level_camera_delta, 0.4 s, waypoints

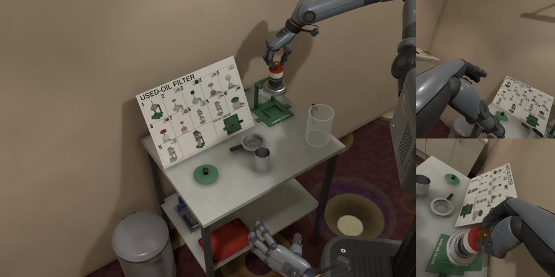R 208 986 1358, 0 100 0, -96 0 -28, 19, tips 17 30 123, 25 65 124, 6 66 124, -14 42 56. L 124 987 616, -8 31 95, 93 38 -4, 96, tips 17 13 122, 29 -106 123, 6 -107 125, -18 -107 121. Base. Camera 1978, -4 71 70, 100 6 0

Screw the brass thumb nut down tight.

R498499502501559501485t503526490i499488496m500485494r500500500 L500500501500500500500 B500500500
